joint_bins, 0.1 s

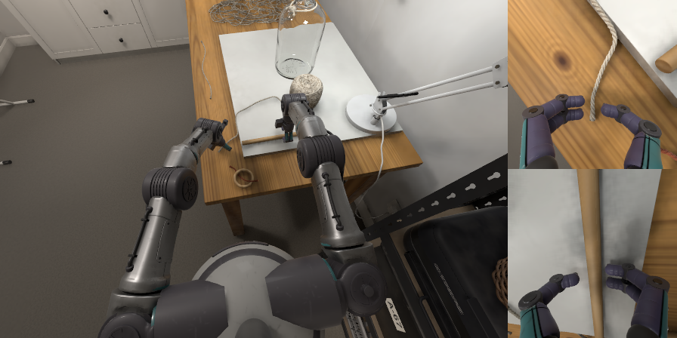R joints 106 2 -4 39 4 -59 174, 494 -212 781, 14 0 -99, -99 -3 -14, 24, tips 0 -18 84, 8 17 85, -8 18 85. L joints 103 -15 16 40 -15 -43 71, 501 13 769, 34 -13 -93, -67 -73 -14, 15, tips 0 14 84, 8 -13 84, -8 -13 84. Torso joints 192. Camera 44 -13 1413, 47 -9 -88, -19 -98 0

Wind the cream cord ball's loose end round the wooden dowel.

126 128 128 127 129 129 128 75 128 128 128 128 128 128 128 128 128 119 126 127 115 127 123 125 45 128 128 128 128 127 129 128 127 129 128
